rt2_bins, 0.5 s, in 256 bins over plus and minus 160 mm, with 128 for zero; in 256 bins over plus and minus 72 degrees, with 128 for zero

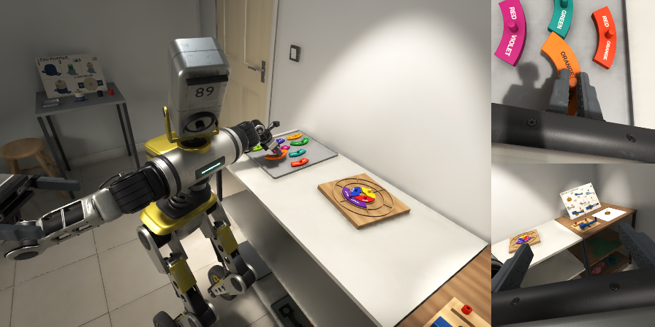R 162 -399 451, 73 68 -7, 68 -73 3, 110. L -17 565 65, 29 58 -77, 89 -45 0, 11. Base. Camera 639 -448 786, -55 63 -55, 74 67 3

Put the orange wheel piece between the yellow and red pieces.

0 128 128 128 128 128 128 0 202 187 148 128 127 135 255 128 128 128
